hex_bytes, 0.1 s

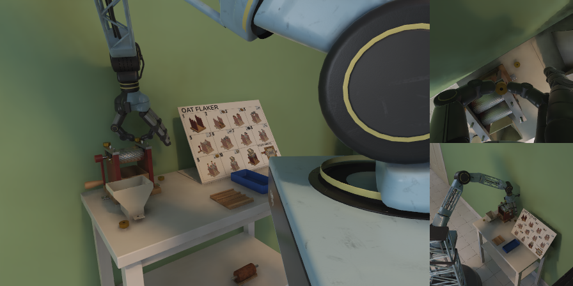R -277 190 955, -1 98 20, 100 0 2, 20, tips 0 -23 157, 30 95 176, 0 20 160, -30 107 171. Base. Camera 1155, -1 22 98, 100 4 0

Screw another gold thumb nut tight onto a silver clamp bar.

8048007FD85F7FF625CAD8007EA8038008737C08008117FF80085A7C0800800800
